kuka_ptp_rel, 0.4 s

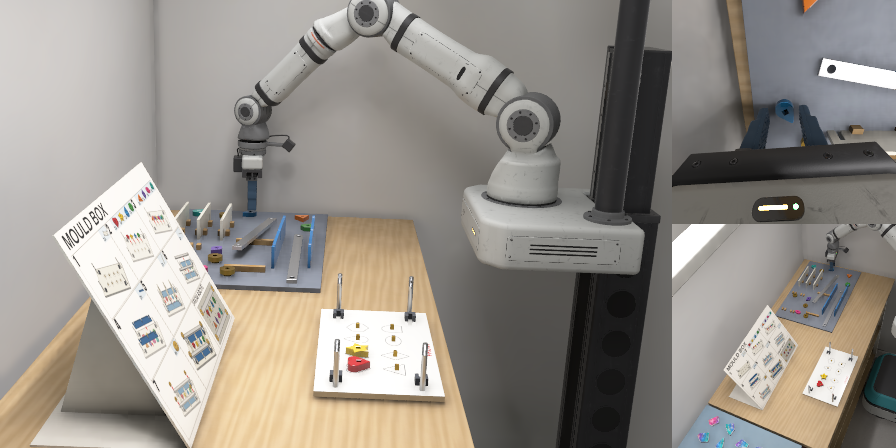R joints 22 55 80 0 46 -28, 652 -240 42, 0 0 -100, -10 100 0, 37. Torso joints 586. Base. Camera 431 1720 537, 1 -96 -27, -100 -2 4

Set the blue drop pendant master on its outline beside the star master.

PTP_REL {A1 -0.05, A2 1.29, A3 -0.11, A4 0.00, A5 -1.20, A6 -0.46}
